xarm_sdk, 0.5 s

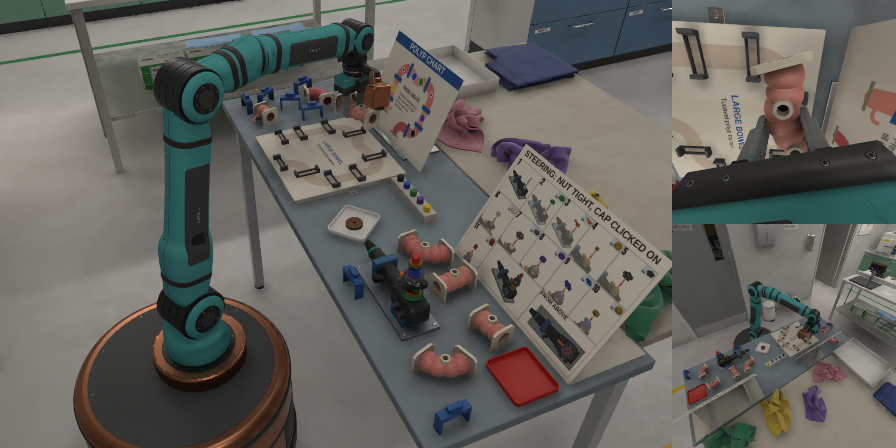R 709 67 951, 0 1 -100, 100 -6 0, 40. Base. Camera -420 -1108 1848, 52 58 -63, 74 -67 0
arm.set_servo_cartesian([709.4, 67.3, 950.7, -179.8, -0.7, 86.6])
arm.set_gripper_position(307)
base.move(0.0, 0.0, 0.0)

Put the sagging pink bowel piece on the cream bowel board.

arm.set_servo_cartesian([681.6, 9.7, 922.5, -179.9, 0.0, 70.2])
arm.set_gripper_position(231)
